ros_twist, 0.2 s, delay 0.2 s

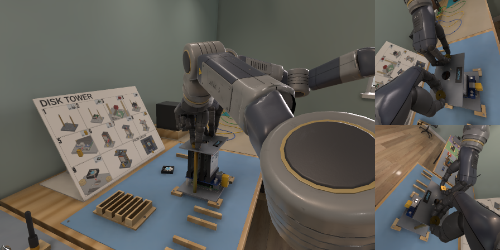R 541 -61 162, -1 -1 -100, 10 99 -1, 16, tips 15 29 124, 24 59 125, 5 61 125, -10 42 56, -22 42 51. L 544 53 162, 0 0 -100, -57 82 0, 16, tips 15 -30 124, 23 -61 125, 8 -61 125, -10 -42 56, -22 -42 51. Base. Camera 339 552 362, 41 -87 -27, -90 -43 2

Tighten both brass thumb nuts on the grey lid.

right_twist: {linear: {x: -0.002, y: -0.002, z: 0.000}, angular: {x: 0.01, y: -0.02, z: -0.31}}
right_gripper: {position: 0.001}
right_thumb: {thumb_x: 0.000, thumb_y: 0.000, thumb_z: 0.000}
right_index: {index_x: 0.000, index_y: 0.000, index_z: 0.000}
right_middle: {middle_x: 0.000, middle_y: 0.000, middle_z: 0.000}
right_ring: {ring_x: 0.000, ring_y: 0.000, ring_z: 0.000}
right_little: {little_x: 0.000, little_y: 0.000, little_z: 0.000}
left_twist: {linear: {x: -0.002, y: -0.002, z: 0.001}, angular: {x: 0.00, y: 0.00, z: -0.32}}
left_gripper: {position: 0.000}
left_thumb: {thumb_x: 0.000, thumb_y: 0.000, thumb_z: 0.000}
left_index: {index_x: 0.000, index_y: 0.000, index_z: 0.000}
left_middle: {middle_x: 0.000, middle_y: 0.000, middle_z: 0.000}
left_ring: {ring_x: 0.000, ring_y: 0.000, ring_z: 0.000}
left_little: {little_x: 0.000, little_y: 0.000, little_z: 0.000}
cmd_vel: {linear: {x: 0.000, y: 0.000}, angular: {z: 0.00}}
